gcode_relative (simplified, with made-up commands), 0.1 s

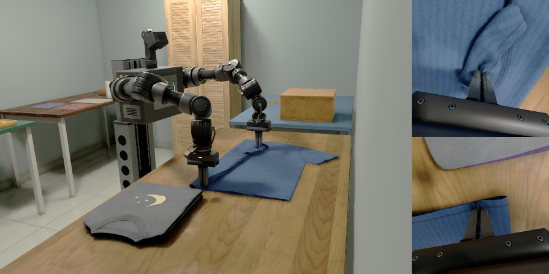R 629 -440 23, 0 0 -100, -99 -14 0, 4. L 638 74 35, 0 0 -100, -99 -13 0, 3. Base. Camera 1278 -1471 527, -51 82 -26, 86 51 -4

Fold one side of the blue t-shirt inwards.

T1 G91 G1 X0.0 Y0.0 Z0.0 A0.0 B0.0 C0.0 S4.1
T2 G91 G1 X-0.2 Y0.0 Z-2.1 A0.0 B0.0 C0.0 S0.0
